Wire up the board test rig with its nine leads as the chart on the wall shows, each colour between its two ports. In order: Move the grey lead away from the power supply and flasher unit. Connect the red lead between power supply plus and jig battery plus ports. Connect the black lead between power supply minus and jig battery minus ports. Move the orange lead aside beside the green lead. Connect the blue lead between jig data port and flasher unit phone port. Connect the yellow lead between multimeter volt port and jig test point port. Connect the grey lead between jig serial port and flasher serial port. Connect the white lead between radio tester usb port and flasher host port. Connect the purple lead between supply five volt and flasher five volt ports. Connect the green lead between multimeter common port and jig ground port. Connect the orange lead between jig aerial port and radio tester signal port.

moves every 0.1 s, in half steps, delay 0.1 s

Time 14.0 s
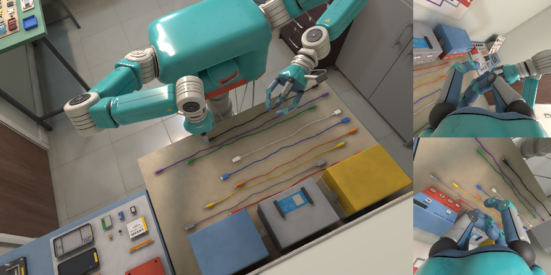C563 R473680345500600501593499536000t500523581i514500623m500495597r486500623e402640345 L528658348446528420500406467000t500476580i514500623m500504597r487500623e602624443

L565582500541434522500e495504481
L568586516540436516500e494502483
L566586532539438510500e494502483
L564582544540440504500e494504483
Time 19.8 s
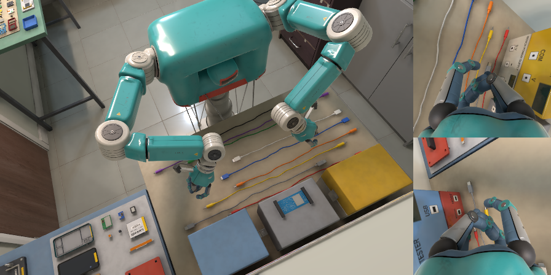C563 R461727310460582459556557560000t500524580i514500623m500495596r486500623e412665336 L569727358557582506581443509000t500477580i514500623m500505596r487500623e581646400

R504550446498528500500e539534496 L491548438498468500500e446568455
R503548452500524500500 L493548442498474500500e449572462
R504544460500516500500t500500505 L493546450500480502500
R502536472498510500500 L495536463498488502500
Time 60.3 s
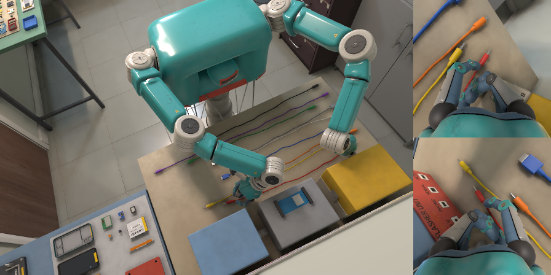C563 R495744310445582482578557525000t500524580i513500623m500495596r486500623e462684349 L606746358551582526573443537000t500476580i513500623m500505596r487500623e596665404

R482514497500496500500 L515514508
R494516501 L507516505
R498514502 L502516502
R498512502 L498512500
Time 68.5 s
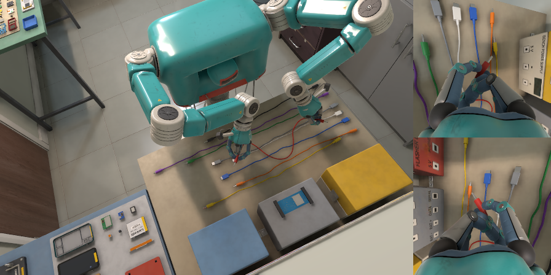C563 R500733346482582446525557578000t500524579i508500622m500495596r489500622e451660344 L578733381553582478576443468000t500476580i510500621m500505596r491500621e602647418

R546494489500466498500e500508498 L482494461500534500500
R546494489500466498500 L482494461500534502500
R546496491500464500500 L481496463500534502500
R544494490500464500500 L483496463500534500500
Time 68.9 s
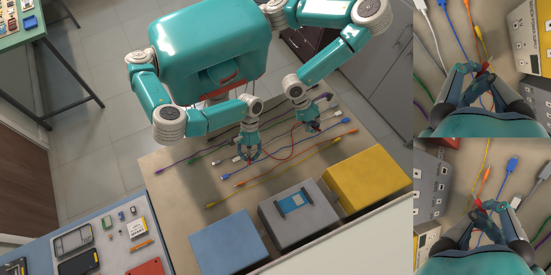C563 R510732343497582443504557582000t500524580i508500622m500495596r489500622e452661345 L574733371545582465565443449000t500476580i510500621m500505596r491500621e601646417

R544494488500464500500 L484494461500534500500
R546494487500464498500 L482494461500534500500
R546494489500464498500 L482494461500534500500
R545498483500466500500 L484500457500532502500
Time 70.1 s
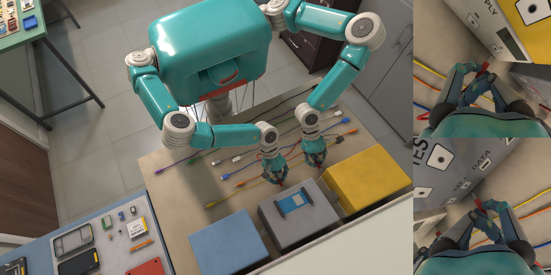C563 R536742324524583449465556575000t500524580i508500622m500495596r489500622e456672345 L573745341525583450536444425000t500476579i510500621m500505596r491500621e598656409

L500496502
hold
hold
R503496496500498500500 L502498498500502500500
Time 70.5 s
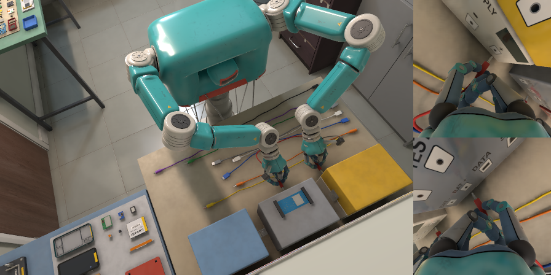C563 R536743324524583449465556575000t500524579i508500622m500495596r489500622e456672345 L573745340525583450536444426000t500476580i510500621m500505596r491500621e598656409

R503496490 L507498495500504500500
R505496491500498500500 L509498493
R505494491500498500500 L507498493500502502500
R503494490 L503498492
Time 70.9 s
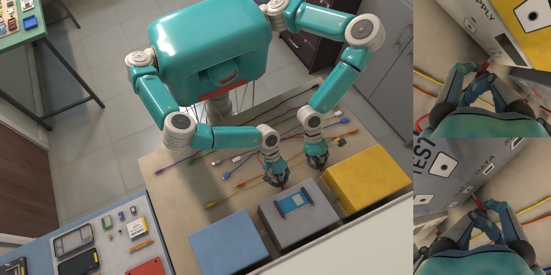C563 R537743322524583449464556574000t500524580i508500622m500495596r489500622e456673345 L575745339524583449535444425000t500476580i510500621m500505596r491500621e599656409

R503496492 L503496492498502500500
R503498494 L501496496
L502496498
R500496500
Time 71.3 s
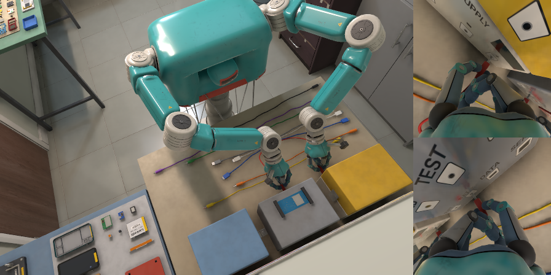C563 R538742320525583450463556574000t500524580i508500622m500495596r489500622e457673346 L575745337523583448534444425000t500476580i510500621m500505596r491500621e599657410

hold
hold
hold
R501498496 L500498498
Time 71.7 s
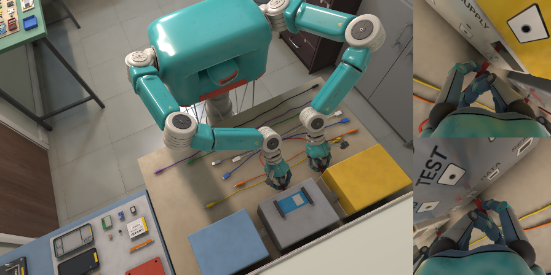C563 R538742320525583450464556574000t500524580i508500622m500495596r489500622e457673346 L576745337523583448534444425000t500476580i510500621m500505596r491500621e599657410

R503498494 L501498494
R503498494500504500500 L501498494500504500500
R503496496500506500500 L503498494
R501496494500498500500 L503498494500496500500
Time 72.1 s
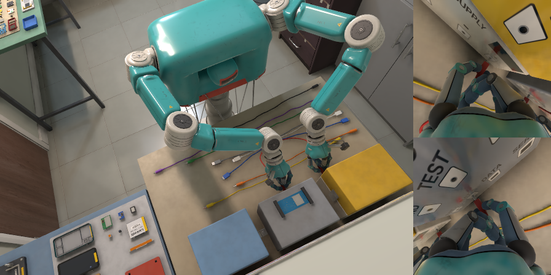C563 R538742319524583450464556575000t500524580i508500622m500495596r489500622e457674346 L576746336522583448533444424000t500476579i510500621m500505596r491500621e599657409

R499498494498490500500 L499498494500490500500
R499498494498498500500 L501498494500498500500
R503498494500508500500 L505498497500508500500
R503498496500502500500 L505498497498502500500
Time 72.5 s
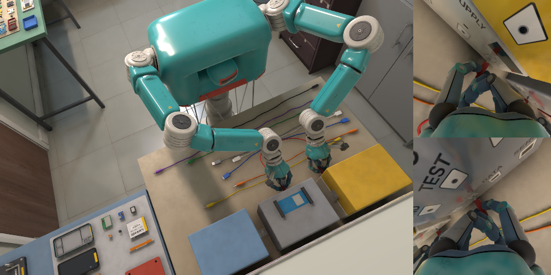C563 R538742319525583450464556574000t500524579i508500622m500495596r489500622e457674346 L576746336522583449534444425000t500476580i510500621m500505596r491500621e598657409

R499498494500492500500 L499496494498492498500
R497498493500498500500 L499496494500498498500
R501498496498506500500 L505496497500506500500
L504498499
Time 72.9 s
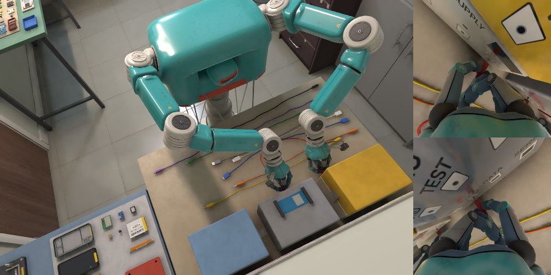C563 R538742318525583450463556574000t500524580i508500622m500495596r489500622e457674346 L576746336523583449534444425000t500476580i510500621m500505596r491500621e598657408

R500498500500500500500 L500498500500500500500
R498498500500498500500 L498498500500498500500
hold
hold
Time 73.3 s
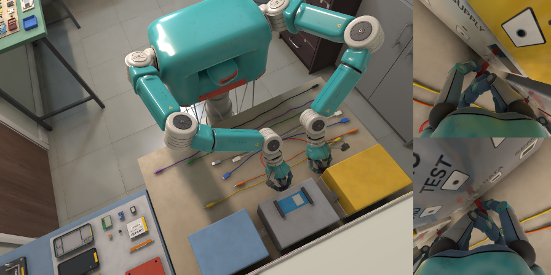C563 R538742318525583450463556574000t500524580i509500622m500495596r489500622e457674346 L576746335523583449534444425000t500476580i510500621m500505596r491500621e598657409

hold
Li501500498r499500499
Li507500500r493500500
Lr493500500
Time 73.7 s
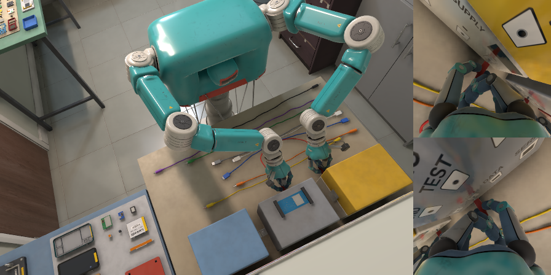C563 R538742318525583450463556574000t500524580i509500622m500495596r489500622e457674346 L576746335523583449534444425000t500476580i511500621m500505596r490500621e598657409

Li507500499r493500499
R500496500 Li506500501r494500501
Li502500502r498500502
Li500500502m500507489
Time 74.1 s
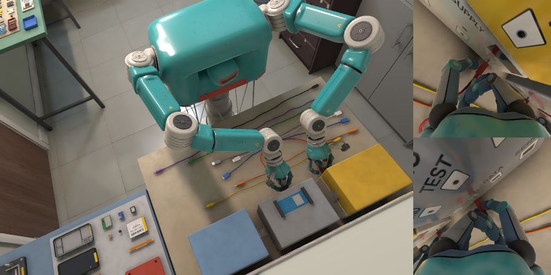C563 R538742318525583450463556574000t500524580i508500622m500495596r489500622e457674346 L576746335523583449534444425000t500476579i518500621m500505596r482500621e598657409

Li498500502
hold
hold
Li499500500
Lr501500501
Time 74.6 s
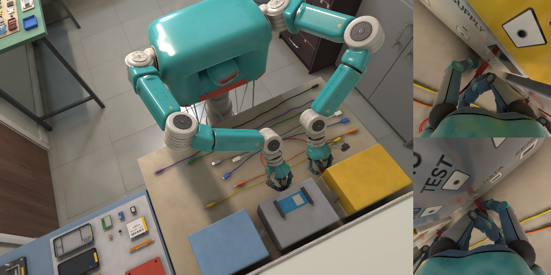C563 R538742318525583450463556574000t500524579i508500622m500495596r489500622e457674346 L576746335523583449534444425000t500476580i517500623m500505596r483500623e598658409

hold
Ri501500499r498500499 Lr501500500
Ri507500500r493500500
Ri507500500
Ri507500499r493500499
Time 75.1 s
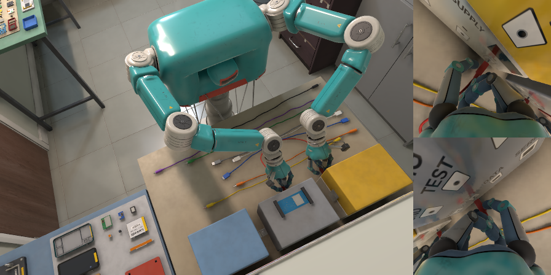C563 R538742318525583450463556574000t500524580i511500621m500495596r486500621e457674346 L576746335523583449534444425000t500476579i517500623m500505596r484500623e598657409

Ri506500501r496500501
Ri503500501r499500501
Ri501500502r501500502
Rr502500501
hold
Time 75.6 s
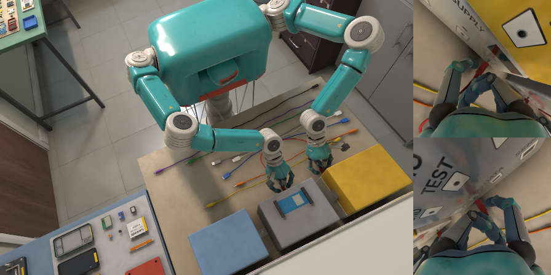C563 R538742318525583450463556574000t500524579i518500622m500495596r481500622e457674346 L576746335523583449534444425000t500476580i517500623m500505596r484500623e598657409

hold
hold
R496500514498506500500 L497496506
R494502525496512499500 L496498512498500498500
R497500520 L496498516
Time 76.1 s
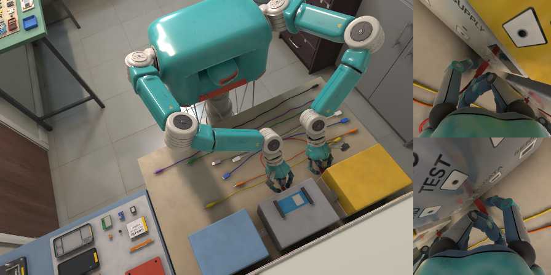C563 R538743319524583449465556575000t500524580i517500623m500495596r483500623e457674346 L576746336523583449534444425000t500476579i517500623m500505596r484500623e598657409

L496498516
L496498512
L497498510
L497498506
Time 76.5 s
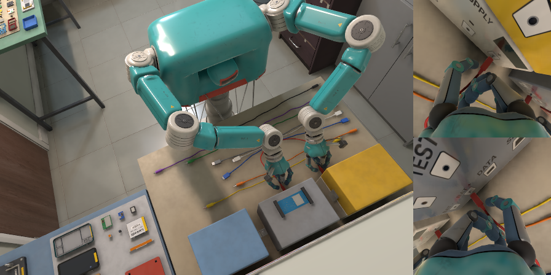C563 R538743321522582447467557575000t500524579i517500623m500495596r483500623e458674347 L575746338523582448534443425000t500476580i517500623m500505597r484500623e599657410

hold
hold
hold
L500496502498500500500i493500500r507500500
hold
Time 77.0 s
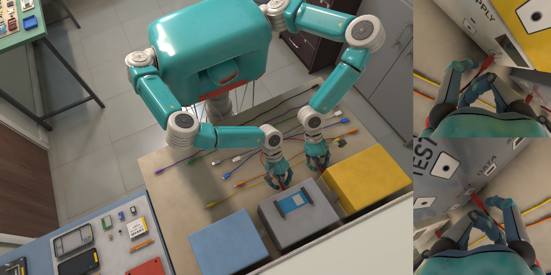C563 R538743321522582447467557575000t500524580i517500623m500495596r483500623e458674347 L575746339524582448534443425000t500476580i517500623m500505596r484500623e599657410

Li493500500r507500500
Li492500499r508500499
hold
Li495500499r504500499
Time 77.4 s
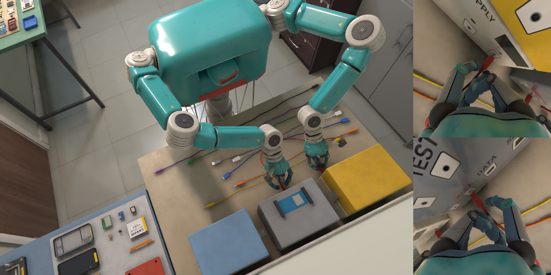C563 R538743321522582447467557575000t500524580i517500623m500495596r483500623e458674347 L575746339524582448534442425000t500476580i510500623m500505597r491500623e599657410

Li492500497r506500498
Li488500494r508500496
Li486500492r511500494
Li485500491r513500492
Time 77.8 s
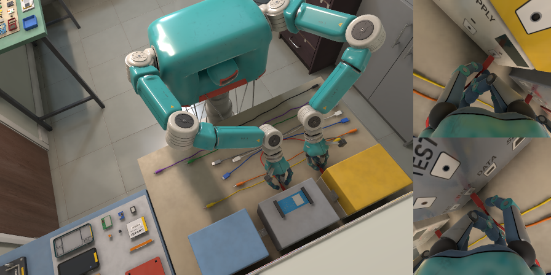C563 R538743321522582447467557575000t500524580i517500623m500495596r483500623e458674347 L575746339524582448534443425000t500476580i508500624m500505596r492500624e600657410

Li485500491r514500492
Lr515500491
Ri493500500r507500500
hold
Ri493500500r507500500
Ri492500499r508500499
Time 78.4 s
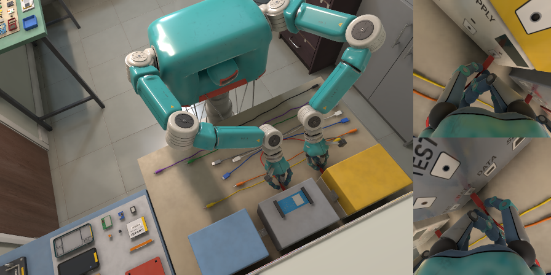C563 R538743321522582447467557575000t500524580i513500623m500495596r487500623e458674347 L575746339524582448534443425000t500476580i507500623m500505597r492500623e600657410

hold
Rr505500499
Ri492500497r506500498
Ri489500495r509500497
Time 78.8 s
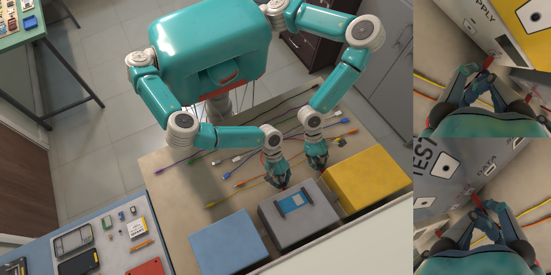C563 R538743321522582447467557575000t500524580i509500624m500495596r491500623e458674347 L575746339524582448534442425000t500476580i507500623m500505596r492500623e599657410

Ri486500493r512500495
Ri485500491r513500494
Ri485500491r515500491
hold
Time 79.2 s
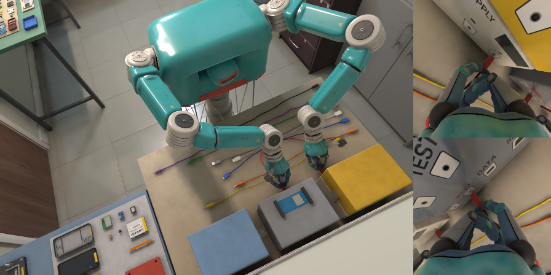C563 R538743321522582447467557575000t500524580i508500624m500495596r492500624e458674347 L575746339524582448534442425000t500476579i507500623m500505596r492500623e599657410

hold
R500494500 L500496500
R500494498 L501494496
R501494490 L503494490
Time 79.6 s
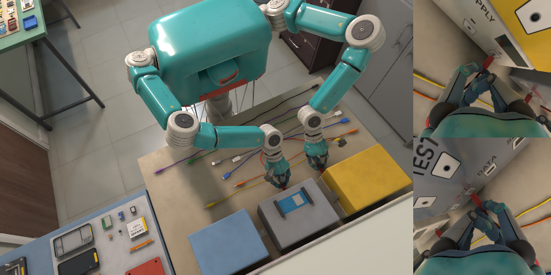C563 R538743321522582447467557575000t500524579i508500624m500495596r492500624e458674347 L575746339524582448534443425000t500476580i507500623m500505597r492500623e599657410

R504496484 L506496487
R506496485 L508496485
R506496485i497500498r503500498 L509494483i496500498r504500498
R507498483i495500496r505500496 L509496483i495500496r505500497
